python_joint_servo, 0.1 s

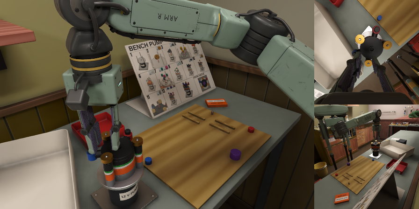R joints 10 106 -74 103 -71 102 -56, 559 328 975, 0 0 -100, -44 -90 0, 28. Torso joints 609. Base. Camera 200 349 1237, 83 -31 -47, -36 -93 -2
arm.servo_j([0.168, 1.851, -1.288, 1.791, -1.231, 1.772, -0.983])
arm.gripper.move(0.028)
torso.move(0.609)
base.move(0.000, 0.000, 0.000)

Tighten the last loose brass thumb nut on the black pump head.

arm.servo_j([0.157, 1.835, -1.271, 1.812, -1.237, 1.784, -1.486])
